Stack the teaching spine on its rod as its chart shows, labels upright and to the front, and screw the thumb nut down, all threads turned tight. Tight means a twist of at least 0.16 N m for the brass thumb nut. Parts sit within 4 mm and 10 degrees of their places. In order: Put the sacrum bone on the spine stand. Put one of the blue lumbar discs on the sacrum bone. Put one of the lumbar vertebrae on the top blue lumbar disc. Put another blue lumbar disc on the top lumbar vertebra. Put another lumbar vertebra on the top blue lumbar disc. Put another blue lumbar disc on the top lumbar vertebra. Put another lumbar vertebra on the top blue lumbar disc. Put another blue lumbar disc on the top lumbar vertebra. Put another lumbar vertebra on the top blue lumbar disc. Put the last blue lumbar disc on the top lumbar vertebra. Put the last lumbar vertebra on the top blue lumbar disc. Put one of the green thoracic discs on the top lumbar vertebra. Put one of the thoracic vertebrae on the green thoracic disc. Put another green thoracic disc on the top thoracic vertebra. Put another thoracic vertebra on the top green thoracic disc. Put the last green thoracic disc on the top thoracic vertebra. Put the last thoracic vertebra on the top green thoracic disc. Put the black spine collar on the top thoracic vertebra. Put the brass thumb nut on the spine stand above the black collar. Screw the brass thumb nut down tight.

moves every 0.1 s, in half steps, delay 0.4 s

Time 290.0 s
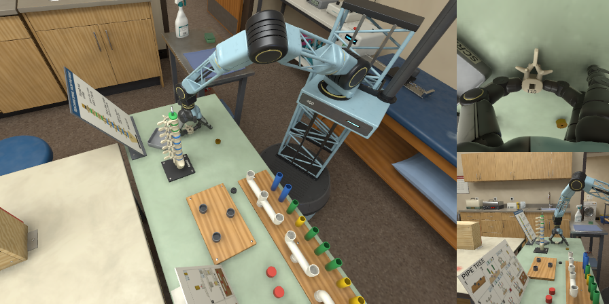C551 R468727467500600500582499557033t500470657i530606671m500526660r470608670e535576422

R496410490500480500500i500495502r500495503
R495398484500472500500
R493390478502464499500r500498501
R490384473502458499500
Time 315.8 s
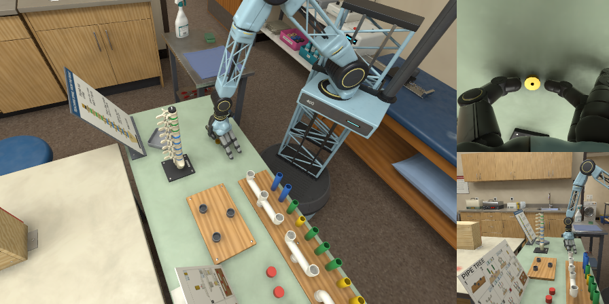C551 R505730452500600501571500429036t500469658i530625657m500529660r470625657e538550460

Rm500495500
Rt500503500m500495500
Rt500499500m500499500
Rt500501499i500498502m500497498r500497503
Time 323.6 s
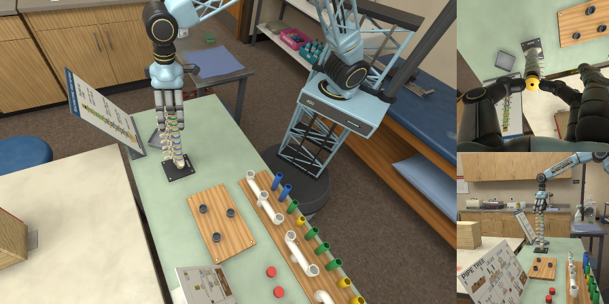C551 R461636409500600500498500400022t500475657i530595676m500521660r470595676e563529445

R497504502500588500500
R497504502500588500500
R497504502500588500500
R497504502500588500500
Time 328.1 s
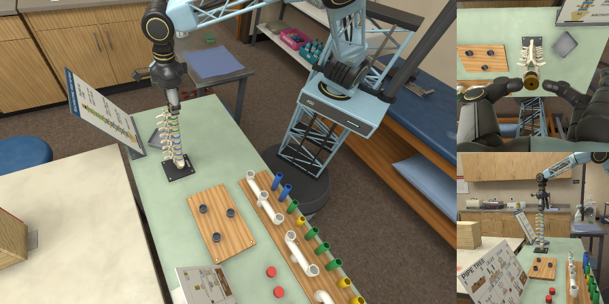C551 R461636409500600500446500584033t500470658i530625657m500527660r470624657e570534423

R499502498500414500500
R502500499500412500500
R502500499499412498500
R502500499499414498500e492496521
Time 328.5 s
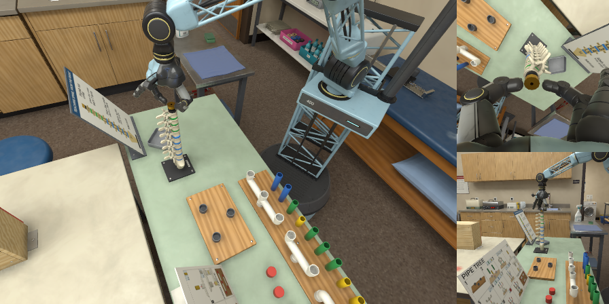C551 R461636409500600501405500532033t500470658i530625657m500527660r470624657e568532430

R500500500500414500500
R502500499500414500500
R501500502500414500500
R501500502500412500500
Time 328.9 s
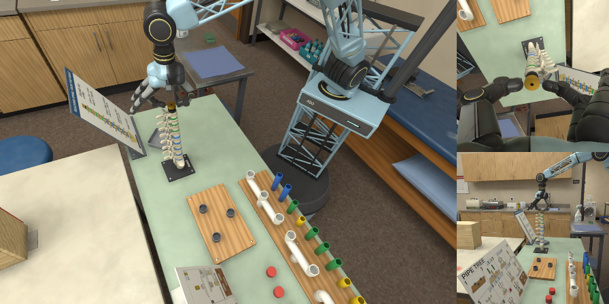C551 R461636409500600500409500458033t500470658i530625657m500527660r470624657e566530435

R503500501500412500500
R503500501500414500500
R501500502500414500500
R500498500500412500500
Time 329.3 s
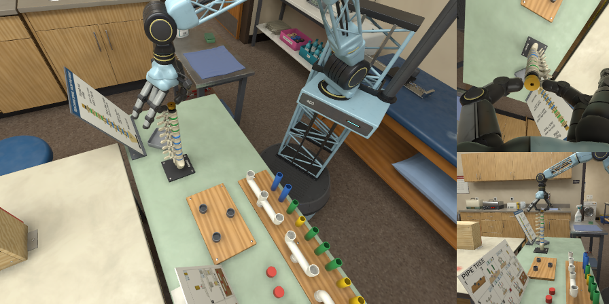C551 R461636409500600501455500411033t500470658i530625657m500527660r470624657e565529441

R500498500500412500500
R501500502500414500500
R501500502500414500500
R501500502500414500500
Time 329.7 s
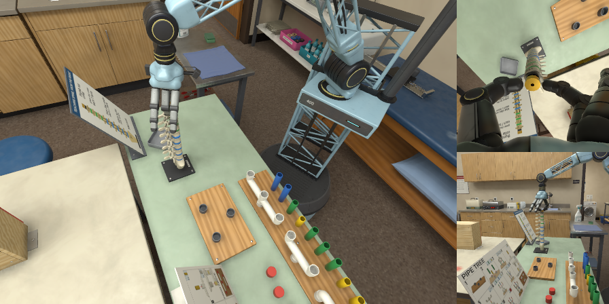C551 R461636409500600501512501401033t500470658i530625657m500527660r470624657e563529447

R499500503500414500500
R498500501500414500500
R500500500500420500500t500502500m500498500
R500500500500450500500t500505500m500495500
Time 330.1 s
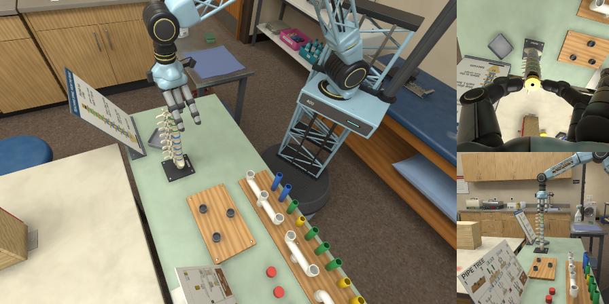C551 R461636409500600500571501430033t500470658i530625657m500527660r470624657e561529453

R501500502499482498500
Rm500495500
R500500500t500498500m500495500
Rt500501499i500499501m500496498r500499501
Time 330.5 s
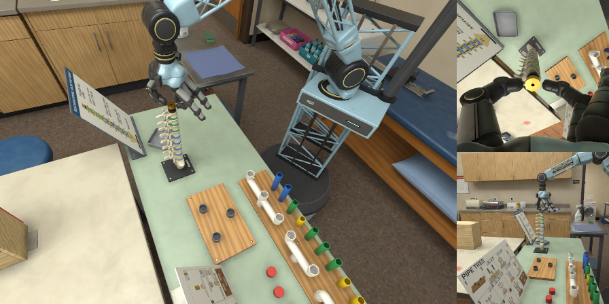C551 R461636409500600500599500483032t500471658i530625657m500527660r470624657e559530457

Rt500506497i500495504m500489494r500496504
R500500500500508500500t500511495i500493506m500482490r500493506
R500500500500540500500t500512495i500492506m500481490r500492506
R499500498500574500500t500512495i500492506m500480491r500492506
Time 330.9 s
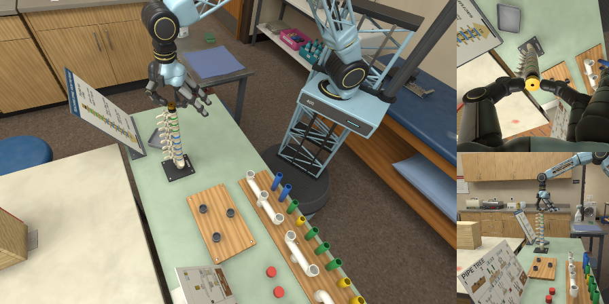C551 R461636409500600500599500486025t500473657i530624657m500522660r470624657e559530458

R499500498500588500500i500492506r500492506
R499500498500588500500t500512495i500492505m500480490r500492505
R499502498500588500500i500492505r500492505
R499502498500588500500i500492505r500492505
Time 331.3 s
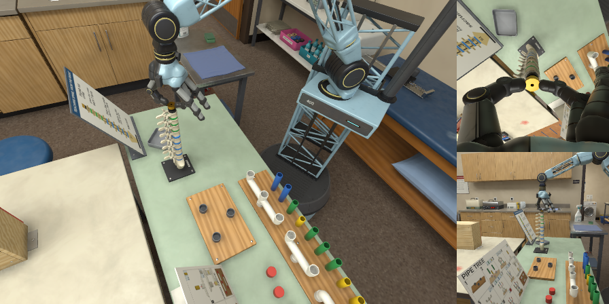C551 R462636409500600500591500458022t500476657i530616663m500521659r470616664e560529455

R498502497500588500500i500492505r500492505
R498502497500588500500i500492504r500492505e509504466
R496502498499588498500i500492504r500491504
R496502498499588498500i500493504r500493503
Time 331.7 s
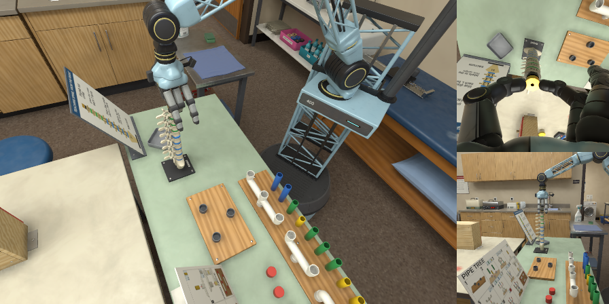C551 R462636409500600500545500411022t500476657i530607669m500521659r470607670e563529450

R497502499500588500500
R497502499500588500500
R497504499500588500500
R497504499500588500500
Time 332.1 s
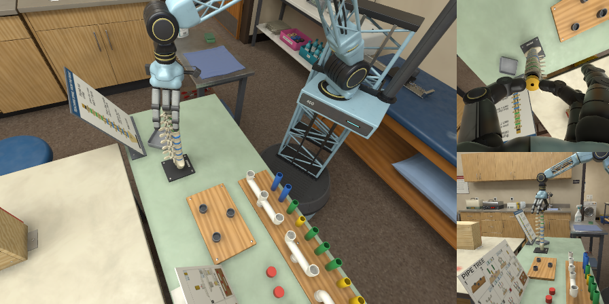C551 R461636409500600500472500404021t500476657i530597675m500521659r470596675e565529443

R497504499500588500500
R497504499500588500500
R497504499500588500500
R498504501500586500500
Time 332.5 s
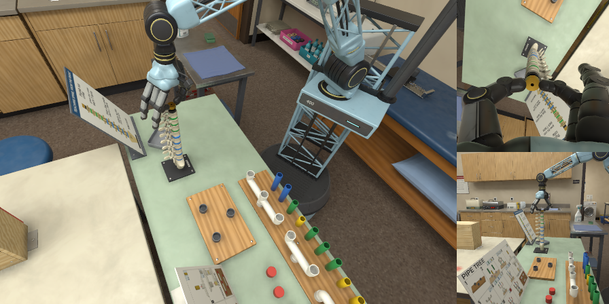C551 R461636409500600500423500436021t500476657i530595676m500521659r470596675e566530437

R498504501500586500500
R498504501500588500500
R498504501500588500500
R499504503500590500500
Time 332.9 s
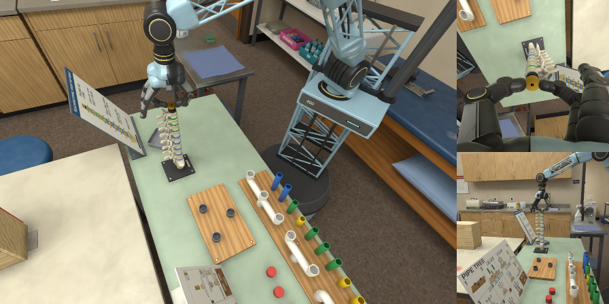C551 R461636409500600500400500497021t500476657i530595676m500521659r470596675e568531432

R499504503500592500500
R501504502500592500500e510512463
R501504502500590500500
R501504502500590500500
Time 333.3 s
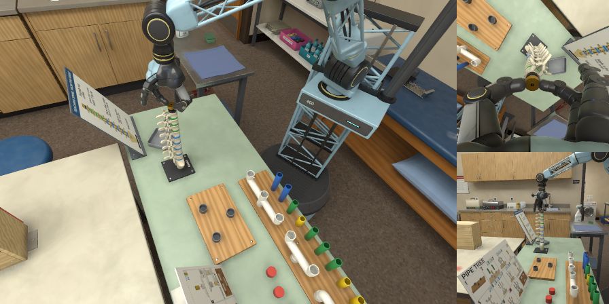C551 R461636409500600500421500561021t500476657i530595676m500521659r470596675e569533426

R501504502500592500500
R503504501502592499500
R503506501502590499500
R503506501500590500500
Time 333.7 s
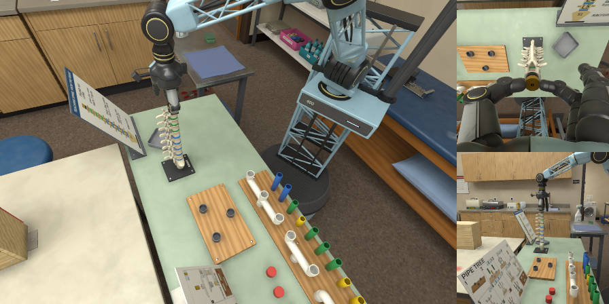C551 R461636409500600499478501598021t500476657i530595676m500521659r470596675e571535419

R503504501500578500500
R503504501502542499500
hold
hold
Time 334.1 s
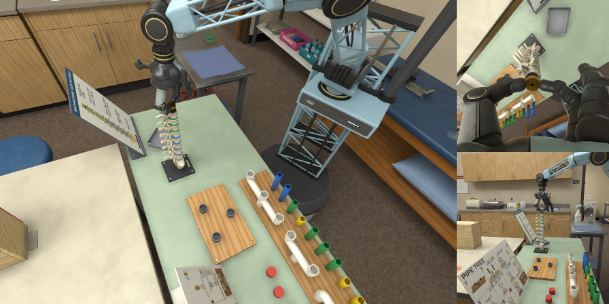C551 R461636409500600499552501585021t500476657i530595676m500521659r470596675e572538412

Rt500510495i500499500m500483492r500499501
Rt500504498m500492497
Rt500499500i500501500m500499500r500501500
Ri500501500m500501500r500500499
Rt500499500
Rm500501500
